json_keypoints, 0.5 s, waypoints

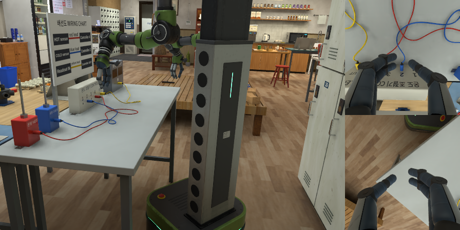R 491 -218 108, 0 0 -100, -20 98 0, 25, tips 0 -22 146, 12 20 147, -12 20 147. L 322 390 138, 2 2 -100, -66 75 0, 24, tips 0 21 146, 12 -20 147, -12 -20 147. Base. Camera -994 957 437, 75 -58 -31, -60 -80 3
{"right": {"points": [491.2, -217.1, 227.7, 495.5, -239.7, 107.8, 486.5, -195.6, 107.7], "thumb": [0.0, -21.7, 145.6], "index": [11.5, 20.4, 146.8], "middle": [-11.5, 20.4, 146.7]}, "left": {"points": [319.7, 387.2, 257.8, 307.9, 406.6, 137.9, 337.1, 373.3, 137.8], "thumb": [0.0, 21.1, 145.5], "index": [11.5, -20.3, 146.6], "middle": [-11.5, -20.3, 147.0]}, "base": [0.0, 0.0, 0.000]}

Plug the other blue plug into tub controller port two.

{"done": true}
